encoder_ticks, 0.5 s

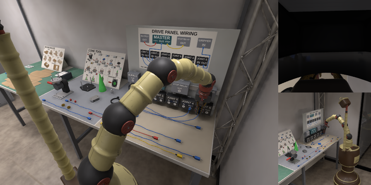R joints 10 33 16 70 6 51 -29, 780 -103 79, 19 5 -98, 27 -96 0, 14. Torso joints 103. Base. Camera -60 -323 736, 62 58 -54, 67 -74 -3
2158,2422,2228,2844,2120,2626,1718,14,103,0,0,2048

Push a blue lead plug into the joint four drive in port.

2158,2423,2227,2842,2120,2628,1717,24,103,0,0,2048
